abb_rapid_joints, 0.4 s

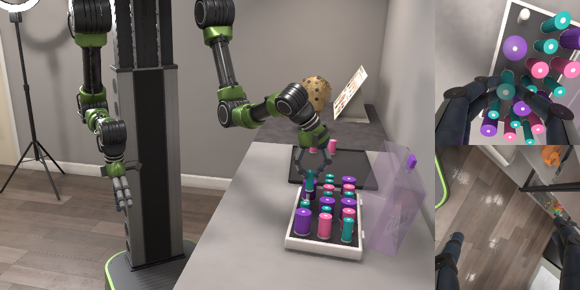R joints 0 -28 125 0 -108 0, 335 -219 32, 49 0 -87, 87 0 49, 126, tips 0 -75 146, 12 74 147, -12 74 147. L joints 2 19 96 -33 -91 -131, 602 299 154, 0 0 -100, 51 86 0, 17, tips 0 17 144, 12 -17 146, -12 -16 146. Torso joints 622. Base. Camera 1506 -439 636, -85 40 -33, 43 90 0
T_ROB_R: MoveAbsJ [-0.2,-27.6,125.1,0.3,-107.8,0.4], vmax, fine, tool0;
T_ROB_R: g_MoveTo 126.1;
T_ROB_R: Set_thumb [0.0,-74.9,145.6];
T_ROB_R: Set_index [11.5,73.7,146.7];
T_ROB_R: Set_middle [-11.5,73.7,146.7];
T_ROB_L: MoveAbsJ [2.0,19.4,96.4,-32.9,-91.2,-130.8], vmax, fine, tool0;
T_ROB_L: g_MoveTo 16.7;
T_ROB_L: Set_thumb [0.0,17.2,144.4];
T_ROB_L: Set_index [11.5,-17.2,146.3];
T_ROB_L: Set_middle [-11.5,-15.9,146.2];
Set_torso [622.0];
Set_base [0.0,0.0,0.0];

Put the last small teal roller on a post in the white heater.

T_ROB_R: Set_index [11.5,73.6,146.8];
T_ROB_R: Set_middle [-11.5,73.6,146.8];
T_ROB_L: MoveAbsJ [2.2,18.6,94.5,-32.2,-89.2,-129.4], vmax, fine, tool0;
T_ROB_L: g_MoveTo 2.1;
T_ROB_L: Set_thumb [0.0,7.2,141.4];
T_ROB_L: Set_index [11.5,-5.2,142.4];
T_ROB_L: Set_middle [-11.5,-6.7,143.1];
Set_base [-0.1,0.0,0.0];
